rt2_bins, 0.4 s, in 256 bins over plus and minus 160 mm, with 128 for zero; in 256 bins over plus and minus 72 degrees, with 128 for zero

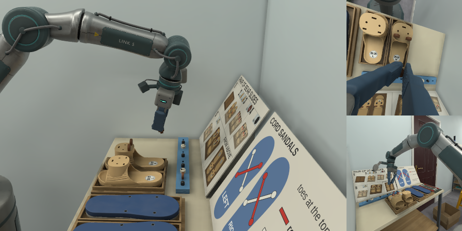R 583 -224 153, -7 31 -95, 67 72 19, 6. Base. Camera 111 -1013 517, 52 78 -34, 83 -56 0

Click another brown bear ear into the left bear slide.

0 97 134 130 133 132 196 238 128 128 128
